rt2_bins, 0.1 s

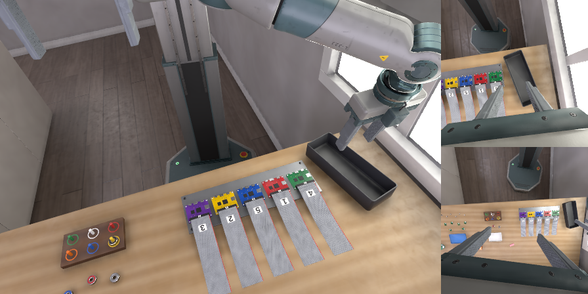R 623 -71 513, 0 0 -100, 0 100 0, 128. L 579 409 178, -24 -5 -97, -20 98 0, 62. Camera 1012 109 678, -68 -2 -73, 8 99 -11

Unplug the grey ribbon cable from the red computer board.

0 128 128 128 128 128 128 0 128 120 122 128 128 128 131
